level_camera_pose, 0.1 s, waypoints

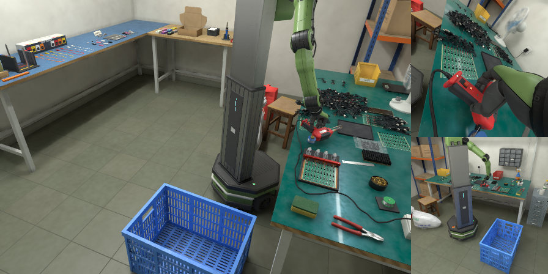R 628 770 1310, 3 100 -5, 83 0 56, 41, tips 18 21 124, 28 77 125, 13 77 125, -10 38 59. Base. Camera 1594, 2 54 84, 100 -4 0
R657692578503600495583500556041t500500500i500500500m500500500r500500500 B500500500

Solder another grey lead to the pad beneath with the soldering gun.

R658699579507599490583500555026t507555468i494471492m492467486
